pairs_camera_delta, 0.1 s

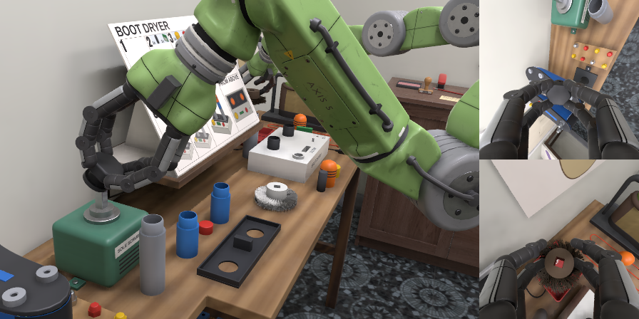R 35 -225 1421, -30 46 84, 92 -9 38, 36, tips 18 -26 147, 18 26 147, -18 29 147, -18 -29 147. L -143 5 513, -67 67 33, 72 69 5, 14, tips 19 14 146, 18 -16 146, -18 -16 146, -18 15 146. Base. Camera 492, 7 -92 -38

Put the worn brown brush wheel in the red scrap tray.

R: position x=-4 y=+37 z=+12 rotation rx=+0.3 ry=-0.5 rz=+0.2 grip=-1 thumb thumb_x=+0 thumb_y=+0 thumb_z=+0 index index_x=+0 index_y=+0 index_z=-1 middle middle_x=+0 middle_y=-32 middle_z=-12 ring ring_x=+0 ring_y=+32 ring_z=-11 | L: position x=+0 y=+0 z=-1 rotation rx=+0.1 ry=+0.0 rz=+0.0 grip=-14 thumb thumb_x=-1 thumb_y=-12 thumb_z=-5 index index_x=+3 index_y=+19 index_z=-8 middle middle_x=+3 middle_y=+20 middle_z=-9 ring ring_x=+3 ring_y=-20 ring_z=-9 | base forward=+0 left=+0 turn_left=+0.0
